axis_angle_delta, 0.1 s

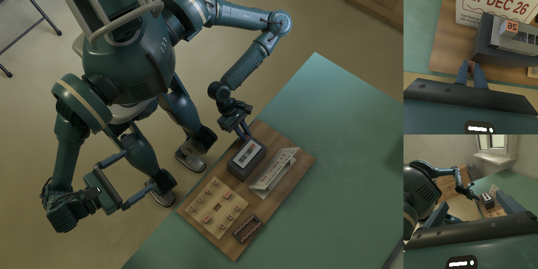R 306 -252 380, 17 97 -20, 98 -18 -6, 110. L 374 134 55, 58 -2 -82, -3 -100 1, 15. Base. Camera 723 -353 1352, -33 27 -90, 75 66 -7

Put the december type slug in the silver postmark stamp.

right position: 0.0 0.0 0.0
left position: -0.7 0.2 3.4; rotation: 0.00 0.00 -1.00 14.6; gripper: 0.0
base: 0.0 0.0 0.0
